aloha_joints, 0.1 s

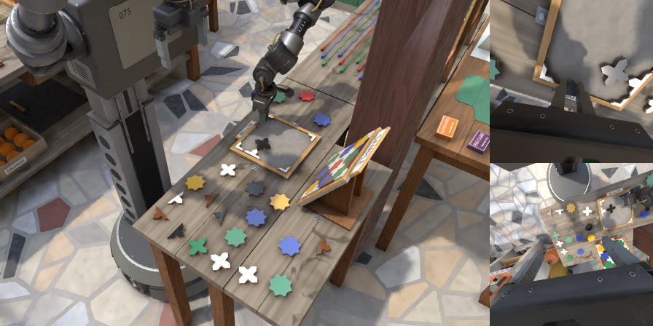R joints 138 11 -86 124 -69 45 -146, 313 -47 1332, 0 0 -100, 0 100 0, 110. L joints 69 49 -120 127 -59 -37 -4, 290 308 856, 0 0 -100, 25 -97 0, 18. Torso joints 864. Base. Camera 944 -603 1879, -42 51 -75, 78 63 0
[1.211, 0.851, -2.088, 2.223, -1.029, -0.652, -0.070, 0.17, 2.407, 0.192, -1.494, 2.168, -1.207, 0.791, -2.550, 1.00, 0.864, 0.000, 0.000, 0.000]

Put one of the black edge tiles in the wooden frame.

[1.194, 0.823, -2.100, 2.200, -1.007, -0.664, -0.235, 0.08, 2.406, 0.191, -1.494, 2.168, -1.207, 0.790, -2.549, 1.00, 0.864, 0.000, 0.000, 0.000]
